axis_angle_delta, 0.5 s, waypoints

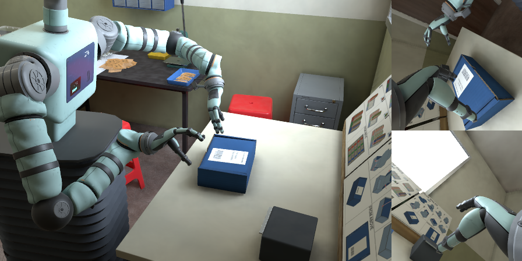R 471 -135 944, 90 -22 -38, 35 -13 93, 81, tips 12 -10 103, 18 87 105, 3 89 105. L 518 102 907, 38 -5 -92, 2 100 -4, 81, tips 13 10 103, 18 -88 105, 3 -89 106. Base. Camera 608 -988 1462, -14 87 -47, 99 16 2

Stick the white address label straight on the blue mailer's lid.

right position: 0.1 0.0 0.0; rotation: -0.16 0.69 -0.71 0.1; thumb: 0.0 0.0 0.1; index: 0.0 0.2 -0.1; middle: 0.0 0.0 0.0
left position: 1.0 9.5 2.5; rotation: 0.56 0.83 0.04 0.3; thumb: 0.0 0.1 0.0; index: 0.0 -0.1 0.0; middle: 0.0 -0.1 0.0
base: 0.0 0.0 0.0
